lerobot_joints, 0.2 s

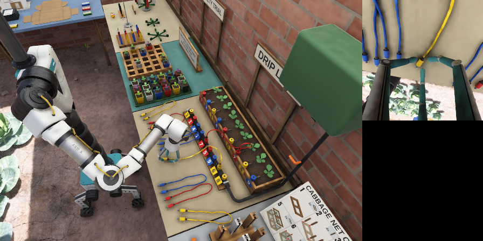R joints 43 41 -59 98 68 -97 151, 487 -221 27, -23 5 -97, -21 -98 0, 34, tips 0 -24 199, 20 11 199, -20 12 199. Torso joints 427. Base. Camera 469 -840 1156, 10 61 -79, 98 -18 -1
{"j1.pos": 43.2, "j2.pos": 40.9, "j3.pos": -59.4, "j4.pos": 98.2, "j5.pos": 67.7, "j6.pos": -97.5, "j7.pos": 150.7, "grip.pos": 19, "thumb_x.pos": 0.0, "thumb_y.pos": -23.6, "thumb_z.pos": 199.4, "index_x.pos": 20.1, "index_y.pos": 11.4, "index_z.pos": 199.1, "middle_x.pos": -20.4, "middle_y.pos": 11.7, "middle_z.pos": 199.2, "t1.pos": 426.9, "forward.pos": 0.0, "left.pos": 0.0, "turn_left.pos": 0.0}

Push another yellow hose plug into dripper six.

{"j1.pos": 41.9, "j2.pos": 40.7, "j3.pos": -60.0, "j4.pos": 97.7, "j5.pos": 66.3, "j6.pos": -95.9, "j7.pos": 150.1, "grip.pos": 20, "thumb_x.pos": 0.0, "thumb_y.pos": -23.1, "thumb_z.pos": 199.1, "index_x.pos": 20.9, "index_y.pos": 11.7, "index_z.pos": 199.4, "middle_x.pos": -20.5, "middle_y.pos": 12.2, "middle_z.pos": 199.1, "t1.pos": 426.9, "forward.pos": 0.1, "left.pos": 0.0, "turn_left.pos": 0.0}
